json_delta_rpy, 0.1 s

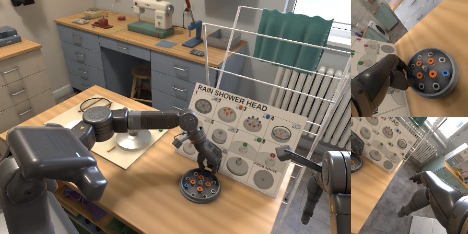R 557 -277 255, 0 0 -100, 97 24 0, 96, tips 15 -12 123, 21 106 124, 4 106 125, -13 107 122, -28 104 102. L 613 58 25, 0 0 -100, -27 96 0, 4, tips 15 -33 124, 16 -59 126, 6 -44 70, -10 -40 62, -21 -39 56. Base. Camera 61 -323 748, 57 58 -58, 73 -68 3

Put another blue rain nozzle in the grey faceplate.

{"left": {"grip": 0.00, "thumb": {"thumb_x": -0.7, "thumb_y": 2.0, "thumb_z": 0.5}, "index": {"index_x": -0.2, "index_y": -1.8, "index_z": 0.7}}}
